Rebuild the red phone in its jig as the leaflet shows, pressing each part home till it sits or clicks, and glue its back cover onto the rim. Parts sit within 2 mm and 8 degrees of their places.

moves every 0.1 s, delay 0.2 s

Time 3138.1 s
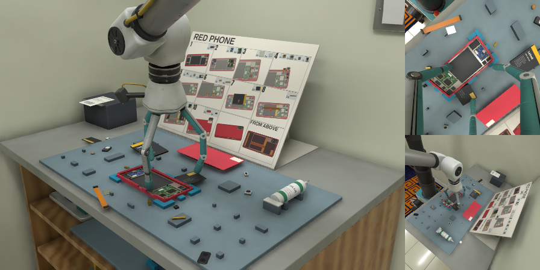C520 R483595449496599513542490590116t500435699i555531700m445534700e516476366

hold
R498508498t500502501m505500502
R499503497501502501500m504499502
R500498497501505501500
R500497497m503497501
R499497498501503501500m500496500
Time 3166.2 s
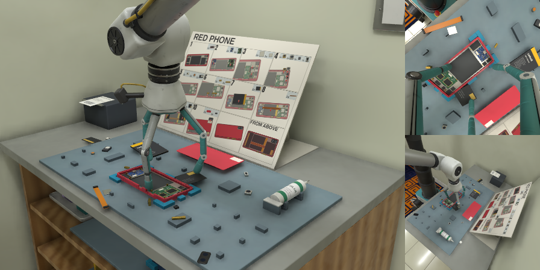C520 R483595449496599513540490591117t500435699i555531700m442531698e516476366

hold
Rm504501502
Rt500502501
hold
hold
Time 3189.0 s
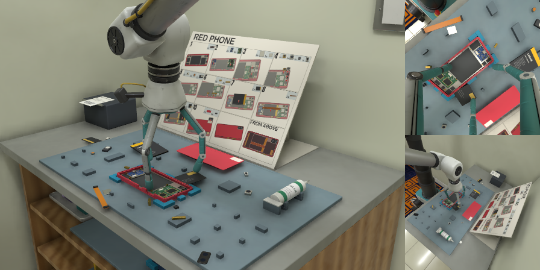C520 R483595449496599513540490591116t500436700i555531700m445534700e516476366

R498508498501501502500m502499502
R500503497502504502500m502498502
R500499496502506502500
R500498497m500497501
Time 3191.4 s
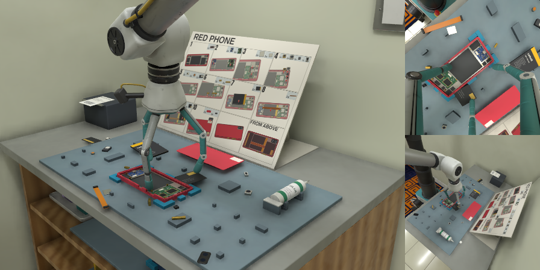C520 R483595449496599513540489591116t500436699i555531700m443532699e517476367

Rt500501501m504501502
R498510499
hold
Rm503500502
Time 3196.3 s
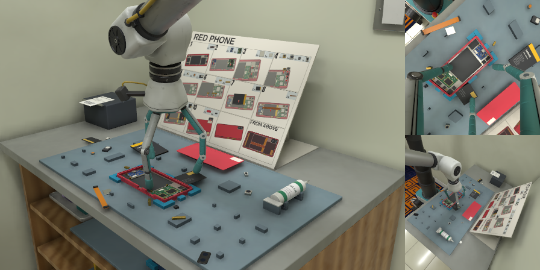C520 R483594448496599515544489589113t500437700i555531700m446530701e517476364

R498508499m500501500
R497511500500499500500m500501500
R496510501500496501500m500501500
R496510501500494501500
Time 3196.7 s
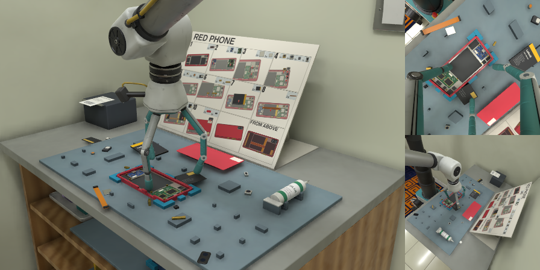C520 R483595448496599515544489589114t500436700i555531700m445531700e517476364

R497510500500495502500
Rm502502501
R498510499
Rm503502502
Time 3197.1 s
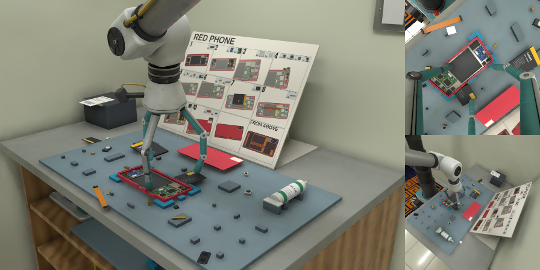C520 R483595449496599514540489591116t500436699i555531700m442531698e516476366

Rm503502502
R498510498
Rm503501502
Rm503501502
hold
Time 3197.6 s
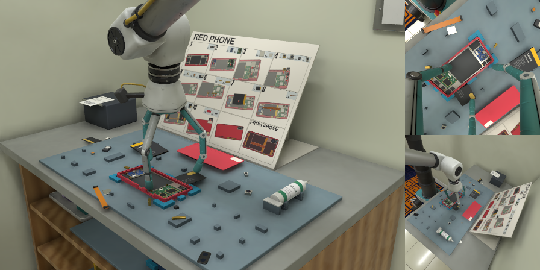C520 R483595449496599513540489591116t500436699i555531700m443532699e516476366

Rm503500502
hold
hold
hold
Rm503499501
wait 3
R498507497501501502500t500501501
R500501496501504502500m502498501
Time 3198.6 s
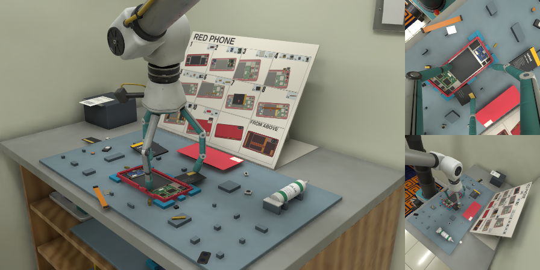C520 R483595449496599514540489591115t500436699i555531700m445533699e516476366

R500498496501506502500t500501501e501498494
Rm500497501e501497496
Rm499497501
Rt500500499m498498500
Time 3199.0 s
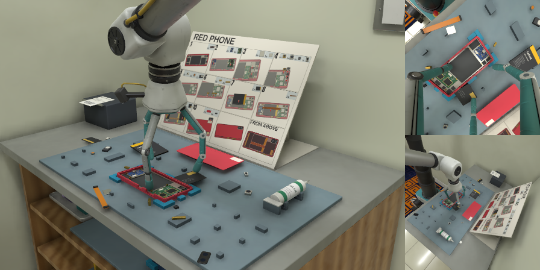C520 R483595449496599514543489590113t500436700i555531700m447533700e517476365

Rt500499499
Rm498499499
Rm498500499
R499503500
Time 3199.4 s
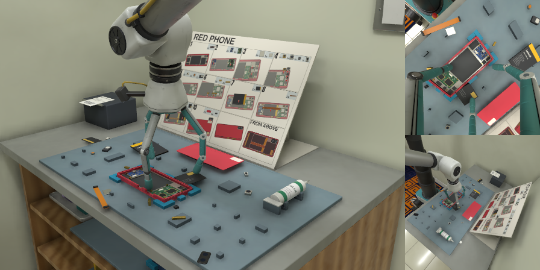C520 R483594448495599515545489589113t500436700i555531700m446531700e517476364

R499508500m499501500
R498511500500498500500m499501500
R496510501500495500500
R496510501500494501500m499502500
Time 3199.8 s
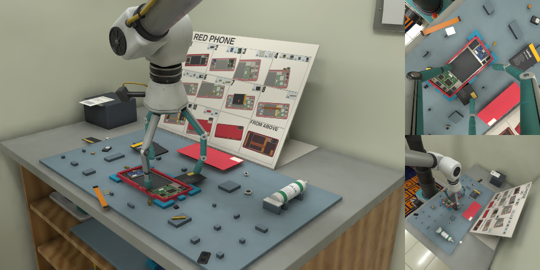C520 R483595448495599515545489589115t500435699i555531700m445531699e517476364

hold
R498510500t500501501m501503502
Rm502504502
Rm503504502
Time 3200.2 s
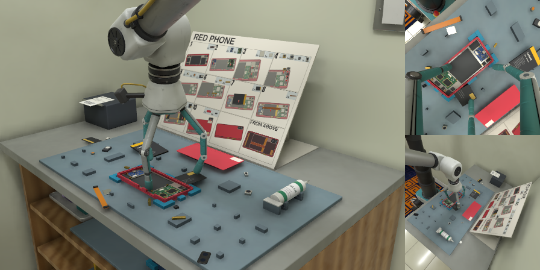C520 R483595449496599514541489591116t500435699i555531700m442530698e517476366

hold
R498510499501499502500m503503502
Rt500502500m503503502
hold
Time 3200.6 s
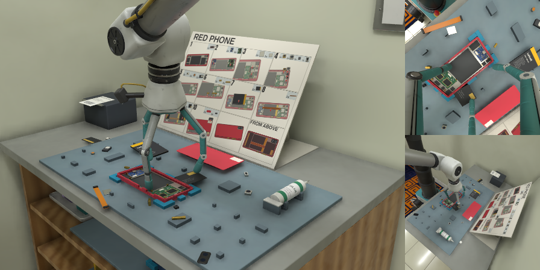C520 R483595449496599514540489591116t500435700i555531700m443532699e516476366

hold
Rm503501502
Rt500502501m503500502
hold
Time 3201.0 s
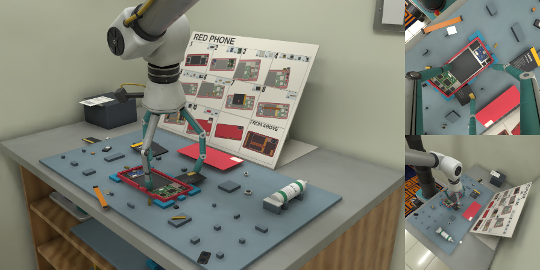C520 R483595449496599513540489591116t500436699i555531700m444534699e516476366

Rm503499501
Rt500502501
hold
Rm502498501
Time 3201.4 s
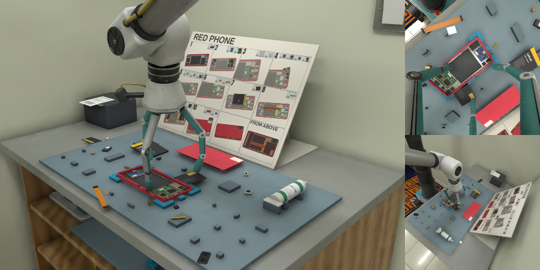C520 R483595449496599513540489591116t500436699i555531700m444534700e516476366

hold
R499506497501501502500
R500501496501505502500m502498502
R501498496501506501500m502497502
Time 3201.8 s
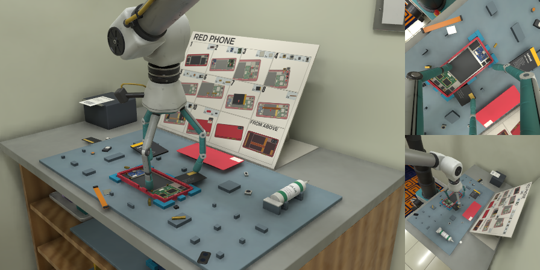C520 R483595449496599514540489591115t500436700i555531700m445534699e516476366

Rm500496501
Rm499496500
Rt500499500m499498500
Rt500498499m498499499
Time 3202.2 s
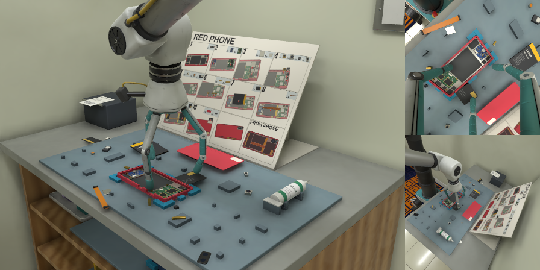C520 R484594448496599514544489589112t500438700i555531700m447532701e517476364

hold
Rm498500499
R498504499
R498509499m498501500
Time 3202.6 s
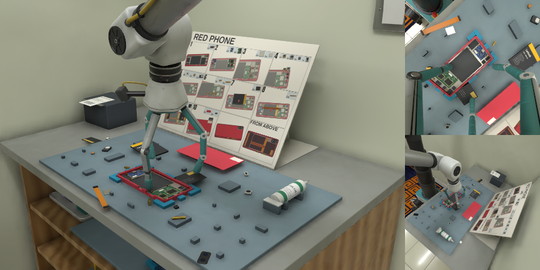C520 R484594448496599515545489589114t500436699i555531700m446530700e517476364

R497511500500498501500
R496510501500495501500m498501500
R496510501500494502500m499502501
hold
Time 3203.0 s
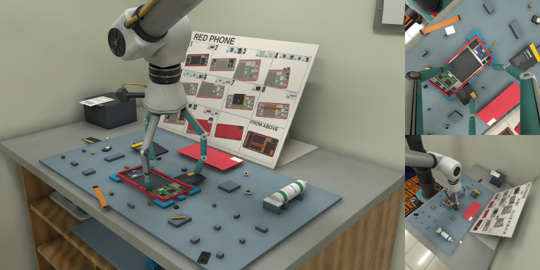C520 R483595448496599515544489589115t500435699i555531700m444530699e517477364

R497510500t500501501
Rm502504501
Rm503503501
Rt500501501m503503502
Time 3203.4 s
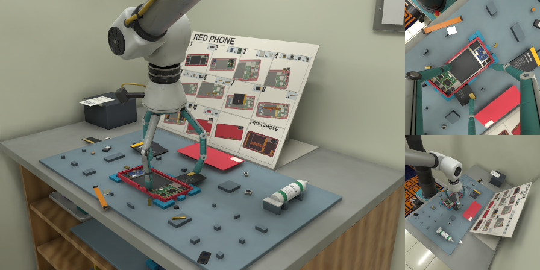C520 R483595449496599514540489591116t500435699i555531700m442530699e516476366

R498510499501499502500m503503502
Rm503502502
Rm503502502
Rm504502502
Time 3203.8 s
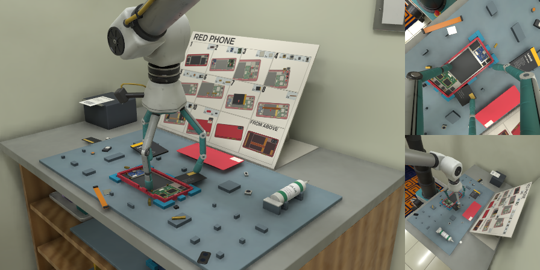C520 R483595449496599513540489591116t500436700i555531700m443532699e516476366

hold
Rm503501501
Rm503500501
Rt500502500
Rm503499501
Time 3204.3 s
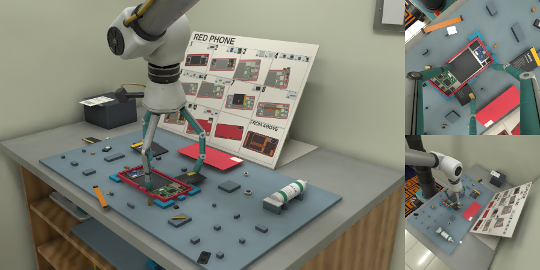C520 R483595449496599513540489591116t500435700i555531700m445534699e516476366

hold
Rt500502501m502498502
hold
R499506497501502502500m502497502e500500499
R500500497501505501500
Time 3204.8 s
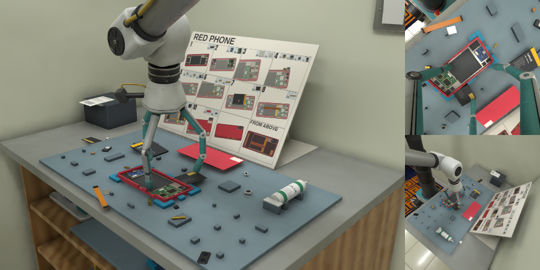C520 R483595449496599513540489591116t500436699i555531700m445534699e516476366

R500498497502506501500
Rm500496500
Rm499497500
R498500499t500499500m498498500
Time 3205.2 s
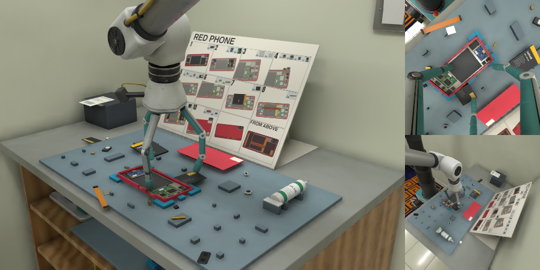C520 R483595449496599514543489590113t500437700i555531700m447533701e517476365

Rt500499499m498499499
Rm498500499
hold
R498504499m498501500
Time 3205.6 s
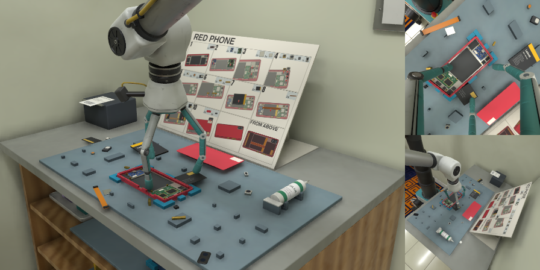C520 R483594448496599515545488589113t500437700i555531700m446530700e517476364

R498509499499500500500
R498511500499498501500
R496509501499495501500
R496511501499494502500t500500501m500501501
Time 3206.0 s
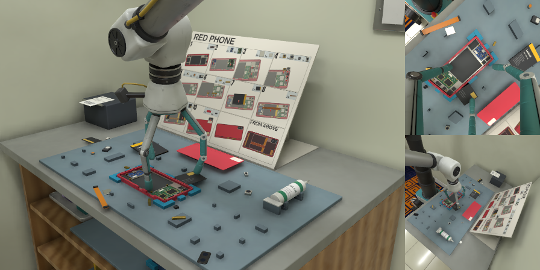C520 R483595448496599515545488589114t500436699i555531700m445531700e517476364

hold
Rm503503501
hold
R498510498501499502500m504503502
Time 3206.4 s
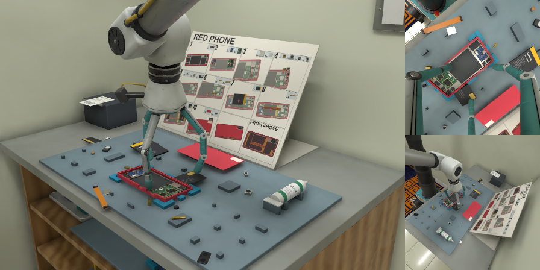C520 R483595449496599513540490591116t500436699i555531700m441530698e516476366

hold
Rm504502502
hold
hold
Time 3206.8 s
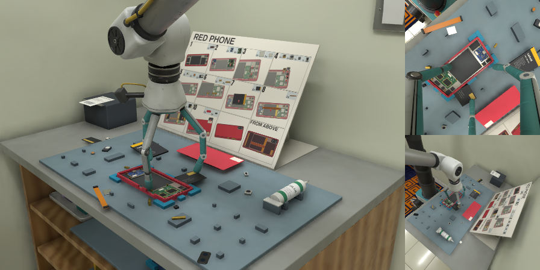C520 R483595449496599513540490591116t500436699i555531700m443532699e516476367

Rm503500502
Rm503500502
hold
hold
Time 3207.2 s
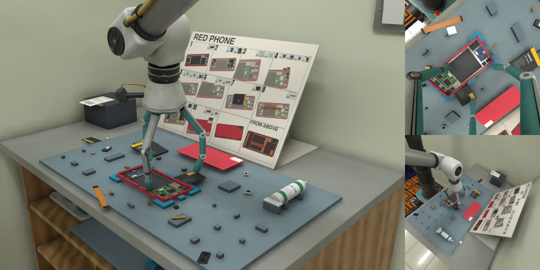C520 R483595449496599513540489591116t500436699i555531700m444533699e516476366

Rm503499502
Rt500501501
hold
hold
hold
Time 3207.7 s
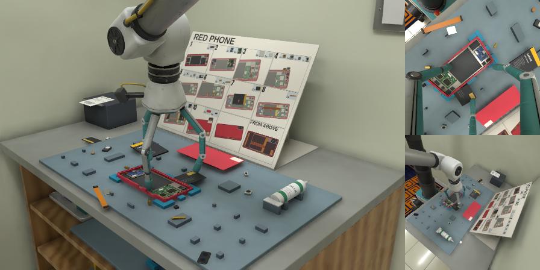C520 R483595449496599513540489591115t500435700i555531700m445533699e516476366

R499506497501502502500m501498501
R500500496501505502500
R501499496501505501500
R500499497501504501500t500501500m499497501
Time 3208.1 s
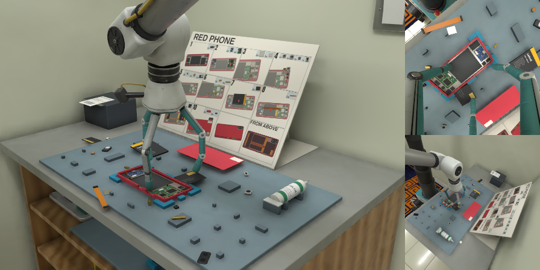C520 R483595449496599513540489591115t500435700i555531700m446533700e516476366

Rm498497500
Rt500500499m498498500
Rt500499499m498499500
R498500499m498500500
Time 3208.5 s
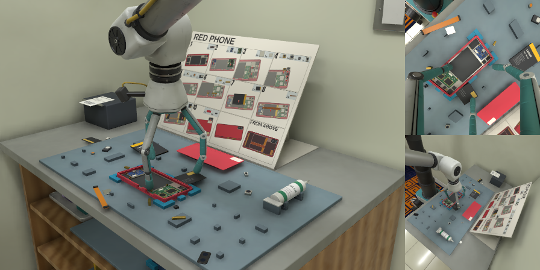C520 R484594448496599514545489589113t500437700i555531700m446531701e517476364

Rm498500499
R498504499
R498509499m499501499
R497511500500497501500
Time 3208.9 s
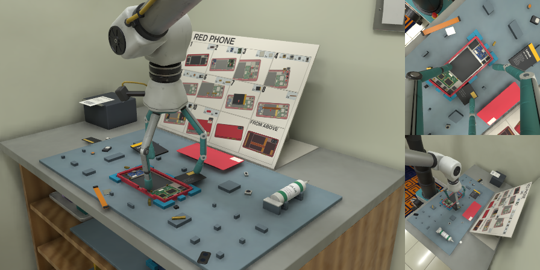C520 R483594448496599515545489589115t500436699i555531700m444531700e517476364

R496510501500494501500
R496510501500494502500
Rt500500501
R497510500500498502500m503503502
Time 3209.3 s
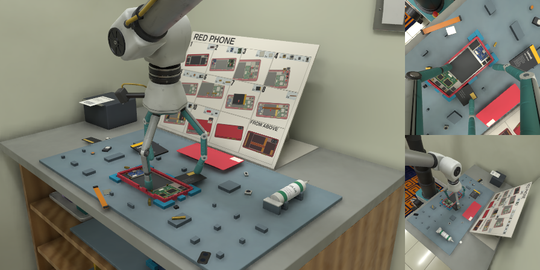C520 R483595449496599514542489590116t500436699i555531700m442530698e517476365

Rm504503502
hold
Rm505503503
Rt500501501
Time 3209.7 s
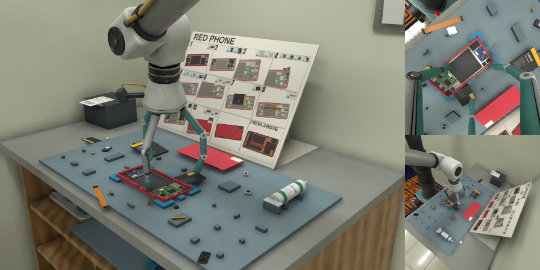C520 R483595449496599513540490591116t500435699i555531700m442531698e516476366

hold
R498510498m505502502
hold
hold
Rt500501500m503500501
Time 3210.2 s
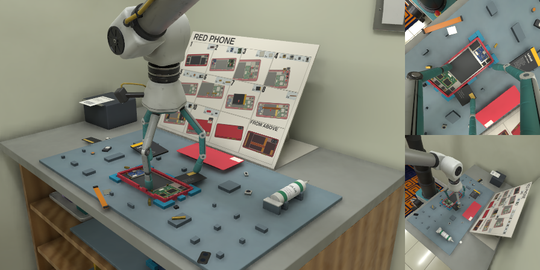C520 R483595449496599513540490591116t500435700i555531700m444533700e516476366

Rm503499501
hold
Rt500502500
Rm502498501
hold
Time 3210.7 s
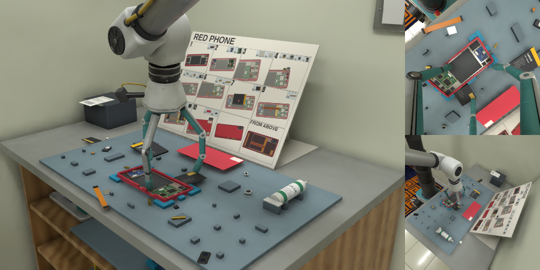C520 R483595449496599513540490591116t500435699i555531700m445534700e516476366

hold
R499505497501502501500m501497501e500500500
R500499496501505501500t500502501m501497501
R500498497502506501500m500496501
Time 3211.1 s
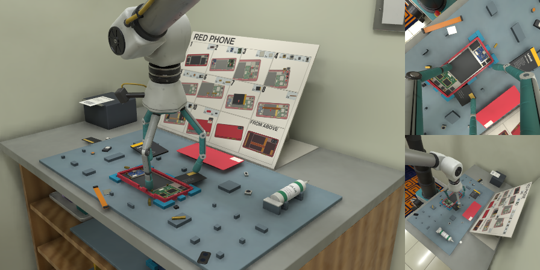C520 R483595449496599513540490591115t500436699i555531700m446534699e516476366

R500498497m499495501
Rm498497500
Rt500499500
R498500500t500498500
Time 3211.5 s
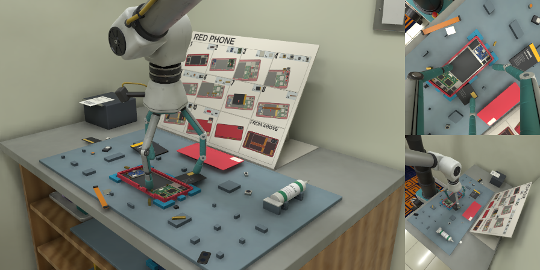C520 R483594448496599515545489589112t500438700i555531700m446531700e517476364

Rm498500500
Rm498501500
R498505500m499502500
R498509500499499500500
